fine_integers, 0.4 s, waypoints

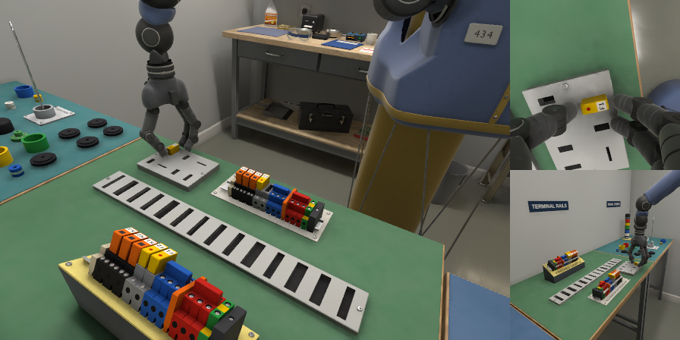R 388 -758 42, 3 6 -100, -81 59 2, 42, tips 0 -33 176, 15 32 178, -15 31 178. Camera 983 -429 418, -81 -15 -56, -21 98 5
38756,-75790,4230,-14037,27516,699,4180,0,-3284,17628,1517,3169,17800,-1517,3122,17794

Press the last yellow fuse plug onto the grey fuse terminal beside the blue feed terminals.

38863,-75781,4278,-14040,27513,701,2259,0,-2584,17628,1517,2269,17800,-1517,772,17244
